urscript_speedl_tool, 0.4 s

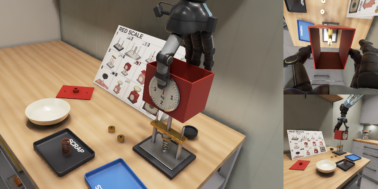R 120 229 542, 0 100 1, 69 -1 72, 104, tips 0 -67 176, 30 95 176, 0 60 178, -30 95 176. Camera 514, 5 49 87, 100 -9 0

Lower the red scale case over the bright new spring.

speedl(in_tool([-0.002, -0.004, 0.068, -0.03, 0.00, 0.00]), a=5)
rq_move(107)
set_thumb([0.000, 0.000, 0.000])
set_index([0.000, 0.000, 0.000])
set_middle([0.000, 0.000, 0.000])
set_ring([0.000, 0.000, 0.000])
